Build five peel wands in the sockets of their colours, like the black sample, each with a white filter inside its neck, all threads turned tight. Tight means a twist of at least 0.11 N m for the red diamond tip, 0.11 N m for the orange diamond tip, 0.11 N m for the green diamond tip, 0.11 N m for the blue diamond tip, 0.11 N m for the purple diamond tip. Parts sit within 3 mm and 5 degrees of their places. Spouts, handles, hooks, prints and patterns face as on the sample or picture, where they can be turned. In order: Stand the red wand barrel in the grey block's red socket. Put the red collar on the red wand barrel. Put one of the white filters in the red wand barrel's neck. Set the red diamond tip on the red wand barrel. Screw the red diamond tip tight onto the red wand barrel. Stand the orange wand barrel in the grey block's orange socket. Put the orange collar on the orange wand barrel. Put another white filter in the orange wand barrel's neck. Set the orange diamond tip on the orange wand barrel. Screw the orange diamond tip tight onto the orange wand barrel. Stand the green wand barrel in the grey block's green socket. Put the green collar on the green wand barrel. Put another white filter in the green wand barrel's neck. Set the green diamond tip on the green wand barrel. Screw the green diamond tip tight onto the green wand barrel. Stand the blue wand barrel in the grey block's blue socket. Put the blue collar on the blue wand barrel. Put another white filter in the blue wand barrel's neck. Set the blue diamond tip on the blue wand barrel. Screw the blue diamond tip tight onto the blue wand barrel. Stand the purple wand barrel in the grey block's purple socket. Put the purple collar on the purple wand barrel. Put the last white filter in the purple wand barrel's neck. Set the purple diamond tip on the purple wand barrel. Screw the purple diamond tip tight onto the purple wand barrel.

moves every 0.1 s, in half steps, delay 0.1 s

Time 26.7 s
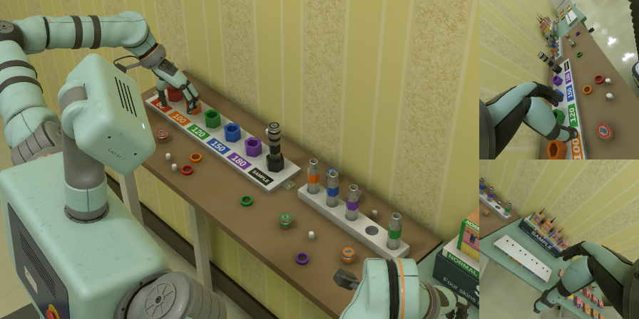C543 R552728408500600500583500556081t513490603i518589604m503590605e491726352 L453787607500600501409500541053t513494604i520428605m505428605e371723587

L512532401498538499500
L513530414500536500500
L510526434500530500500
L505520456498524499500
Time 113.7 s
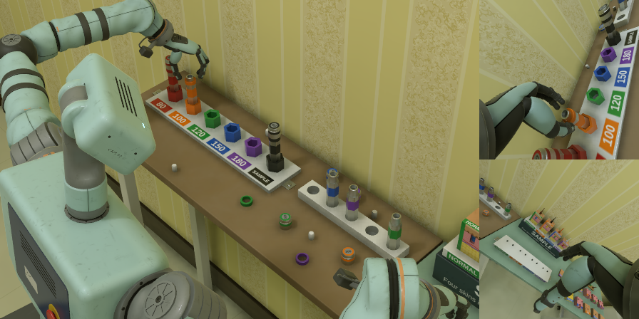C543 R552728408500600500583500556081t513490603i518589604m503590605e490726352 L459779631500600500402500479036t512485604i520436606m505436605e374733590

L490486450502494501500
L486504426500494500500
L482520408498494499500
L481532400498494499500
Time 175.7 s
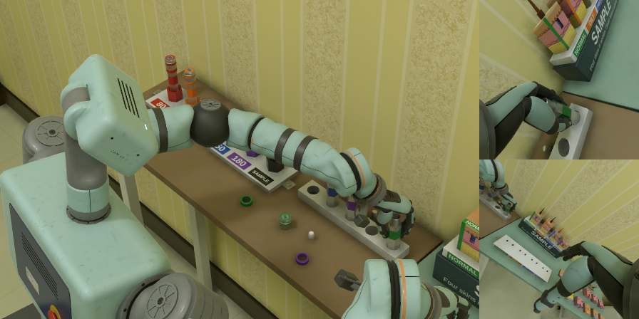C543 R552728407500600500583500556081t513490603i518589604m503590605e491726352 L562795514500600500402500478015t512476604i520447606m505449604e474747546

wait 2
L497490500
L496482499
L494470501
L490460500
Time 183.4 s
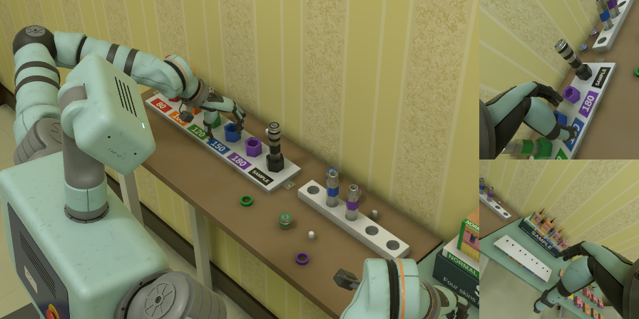C543 R552728407500600500583500556081t513490603i518589604m503590605e491726351 L480792589501600500406501466052t513493604i520428606m505428605e386731594

L527508402
L525510404
L525512411
L521514423e571530499
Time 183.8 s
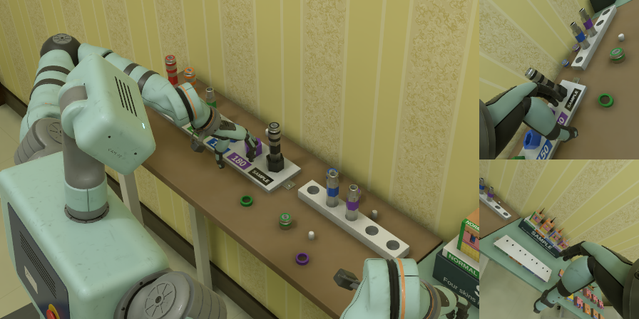C543 R552728408500600500583500556081t513490603i518589604m503590605e491726351 L485794570501600500406501466052t513493604i520428606m505428605e399739596

L515512444500500500500
L508512463
L502512481
L498510493
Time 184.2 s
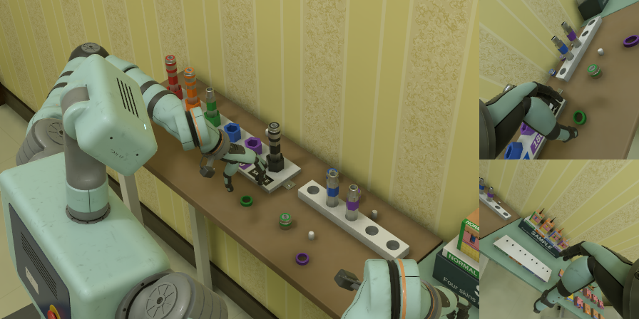C543 R552728407500600500583500556081t513490603i518589604m503590605e491726352 L490798554500600500406500466052t513493604i520428606m505428605e411745595

L498506499
hold
L497498500
hold
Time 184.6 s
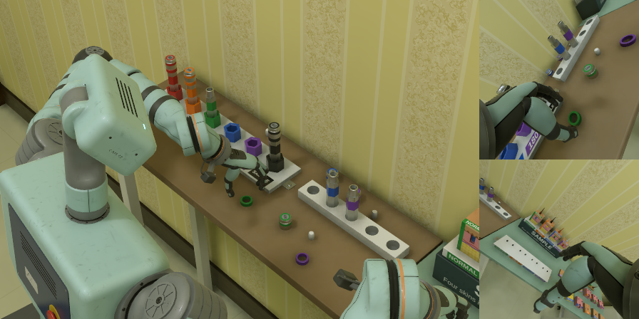C543 R552728407500600500583500556081t513490603i518589604m503590605e491726352 L490800554500600500406500466052t513493604i520428606m505428605e412747595

hold
hold
hold
L496498502
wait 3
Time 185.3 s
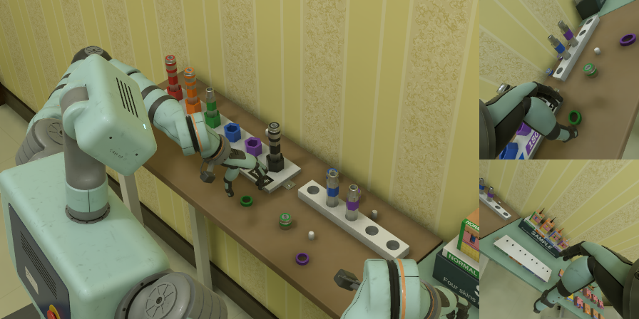C543 R552728407500600500583500556081t513490603i518589604m503590605e491726352 L490800554500600500406500466052t513493604i520428606m505428605e411746595

L498510499t500493500i500505500m500505500
L500522500502500501500t500488500i500511500m500511500
L499528502t500487500i500511500m500512500
L497528500t500489500i500512500m500512500
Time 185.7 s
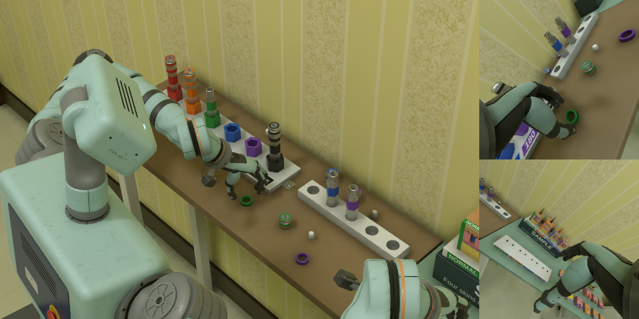C543 R552728407500600500583500556081t513490603i518589604m503590605e491726352 L490803554500600500406500466038t513486604i520435606m505435605e412748595

L497522500t500499500i500502500m500502500
L497514500t500497499i500504499m500502499
Lt499500500i500503500m500502500
Lt500497500i500505500m500504500
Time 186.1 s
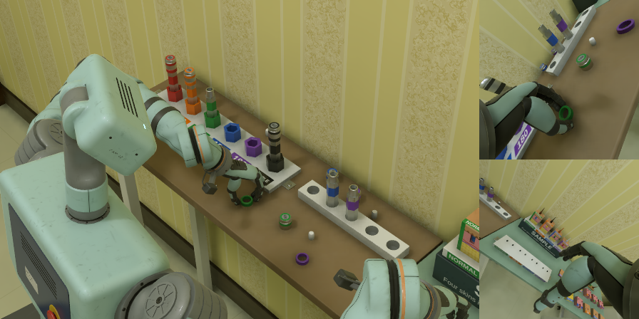C543 R552728407500600500583500556081t513490603i518589604m503590605e491726352 L490807554500600501406500466026t513480604i520441605m505441605e412752594

hold
L497502500499500502500t500496500m500503500
L496502499t500498500m500501500
Lt500493499i499504499m500502499
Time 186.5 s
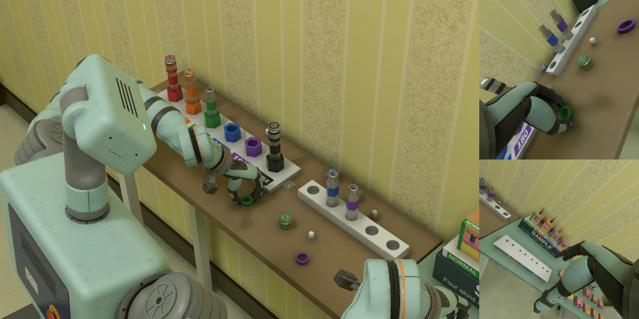C543 R552728407500600500583500556081t513490603i518589604m503590605e491726352 L490807554500600500406500466022t513479605i520443606m505445605e412752594

Lt501492498i499505499
Lt501491498i499506499m500504499
hold
L497496500
L496488502
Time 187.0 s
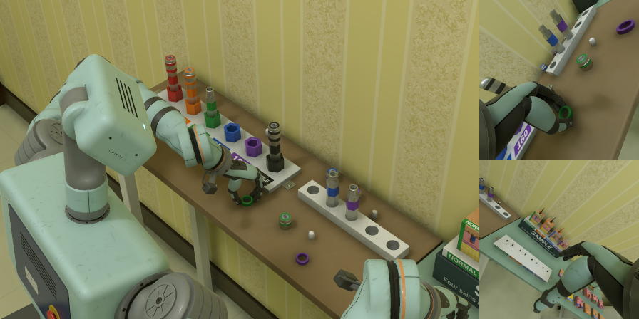C543 R552728407500600500583500556081t513490603i518589604m503590605e491726352 L490807554500600500406500466020t513477604i520443606m505445605e412752594

L492478514
L488470529
L481460551
L477454570
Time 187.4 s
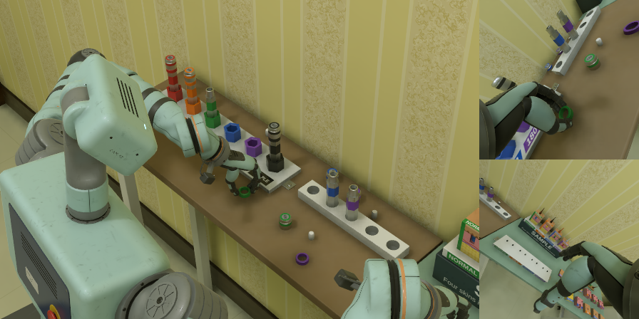C543 R552728407500600500583500556081t513490603i518589604m503590605e491726352 L489803558499600500406499466020t513478604i520444606m505445605e409748595

L473452582
L471452588
L472450589
L472450589
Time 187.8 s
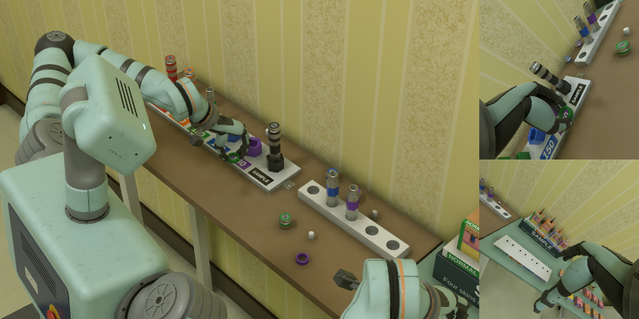C543 R552728407500600500583500556081t513490603i518589604m503590605e491726352 L484794574499600500406500466020t513478604i520444606m505445605e394736595

L472452589
L471454588
L469454590
L469456590
